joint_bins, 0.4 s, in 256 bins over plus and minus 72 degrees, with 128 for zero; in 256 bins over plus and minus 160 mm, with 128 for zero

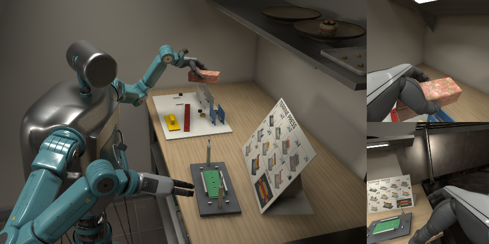R joints -4 71 43 132 92 -66 66, 420 -302 270, 20 74 -65, 97 -26 0, 96, tips 15 -12 123, 24 105 124, 6 106 125. L joints 17 56 38 122 37 -97 86, 455 557 262, 72 -16 -67, -21 -98 0, 49, tips 15 -14 124, 24 -78 125, 6 -78 125. Torso joints 288. Base. Camera 546 -1028 893, -11 86 -50, 99 12 0

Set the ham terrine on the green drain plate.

128 128 128 128 128 128 128 255 128 128 128 128 128 128 128 128 128 150 136 98 133 141 128 140 91 128 128 128 128 128 128 128 128 128 128 128 128 128
